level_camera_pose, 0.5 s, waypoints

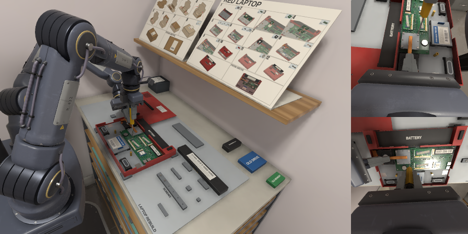R -143 476 703, 1 100 0, 63 0 -78, 16. L -177 571 789, 41 70 -58, -81 0 -59, 0. Base. Camera 620, 5 55 83, 100 -10 0
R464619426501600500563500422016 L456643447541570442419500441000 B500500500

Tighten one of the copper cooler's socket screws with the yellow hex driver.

R464619426500600500595500531000 L456643447541571443419500441000
